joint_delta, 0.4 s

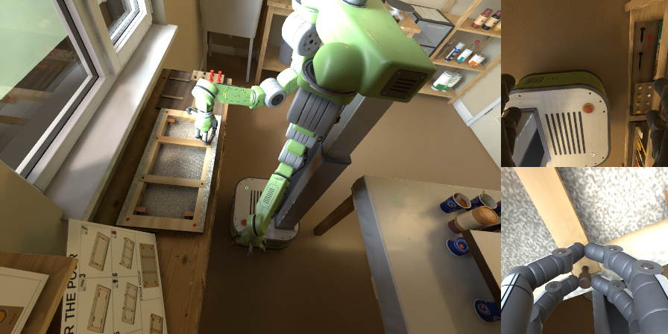R joints -29 -29 73 65 126 140 -93, 400 -20 847, 1 1 -100, -37 -93 -1, 0, tips 19 -6 146, 18 7 146, -18 13 147, -18 -13 147. L joints 66 -30 8 92 156 84 -97, 148 349 572, 0 0 -100, 99 -11 0, 126, tips 18 74 147, 18 -74 147, -18 -74 147, -18 74 147. Torso joints 688. Base. Camera 276 654 1636, -9 -57 -82, -99 -5 14

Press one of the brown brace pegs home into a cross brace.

R499501498500501499502507t500492500i500506500m500501499r500498499 B500500500
